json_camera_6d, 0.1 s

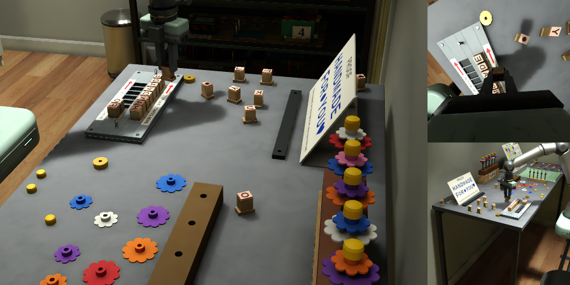R -113 -189 1367, 3 85 53, 86 25 -45, 23. Base. Camera 668, -3 -85 -53
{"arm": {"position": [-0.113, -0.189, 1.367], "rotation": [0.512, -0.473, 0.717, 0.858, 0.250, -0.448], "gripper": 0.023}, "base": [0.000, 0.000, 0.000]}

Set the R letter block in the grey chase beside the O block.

{"arm": {"position": [-0.162, -0.175, 1.349], "rotation": [0.399, -0.499, 0.770, 0.917, 0.196, -0.348], "gripper": 0.000}, "base": [0.000, 0.000, 0.000]}
